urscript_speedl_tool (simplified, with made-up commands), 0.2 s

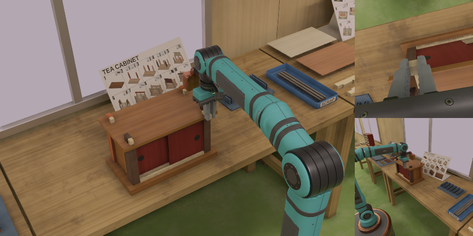R 64 1005 1365, 0 100 0, -85 0 -53, 13. Base. Camera 2042, -3 59 80, 100 5 0

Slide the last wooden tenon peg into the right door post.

speedl(in_tool([-0.014, -0.048, 0.010, 0.00, 0.00, 0.00]), a=5)
rq_move(255)
set_base([0.000, 0.000, 0.00])
